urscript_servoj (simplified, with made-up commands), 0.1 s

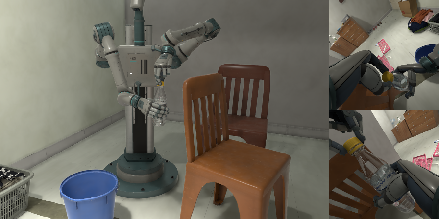R joints 126 -5 21 117 -57 72 55, 479 123 639, -4 97 -25, 100 4 0, 73, tips 15 4 122, 21 94 122, 4 91 123, -12 93 120, -28 96 102. L joints 155 46 42 123 89 54 -153, 483 96 767, -2 1 -100, -91 41 2, 24, tips 14 -18 122, 22 -57 122, 9 -58 123, -8 -29 64, -17 -31 57. Torso joints 490. Camera 1704 4 960, -96 9 -26, 9 100 2
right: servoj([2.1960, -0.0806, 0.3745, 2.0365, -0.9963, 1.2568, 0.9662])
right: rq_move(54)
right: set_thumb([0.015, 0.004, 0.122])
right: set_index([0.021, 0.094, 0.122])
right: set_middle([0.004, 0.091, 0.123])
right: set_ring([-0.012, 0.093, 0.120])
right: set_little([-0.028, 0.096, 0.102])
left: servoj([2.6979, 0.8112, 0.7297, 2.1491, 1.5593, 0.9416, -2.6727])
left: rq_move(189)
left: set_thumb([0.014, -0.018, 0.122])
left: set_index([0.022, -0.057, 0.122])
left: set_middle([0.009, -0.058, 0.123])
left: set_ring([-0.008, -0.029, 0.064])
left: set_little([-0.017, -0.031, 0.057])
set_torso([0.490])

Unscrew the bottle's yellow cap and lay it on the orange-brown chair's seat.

right: servoj([2.1961, -0.0804, 0.3746, 2.0373, -0.9964, 1.2576, 0.9652])
right: rq_move(71)
right: set_thumb([0.015, 0.001, 0.122])
right: set_index([0.021, 0.081, 0.123])
right: set_middle([0.004, 0.086, 0.123])
right: set_ring([-0.012, 0.089, 0.120])
right: set_little([-0.028, 0.093, 0.102])
left: servoj([2.7000, 0.8109, 0.7315, 2.1480, 1.5625, 0.9455, -2.6761])
left: rq_move(230)
left: set_thumb([0.016, -0.046, 0.113])
left: set_index([0.021, -0.047, 0.119])
left: set_middle([0.006, -0.045, 0.117])
left: set_ring([-0.009, -0.029, 0.063])
left: set_little([-0.016, -0.031, 0.058])
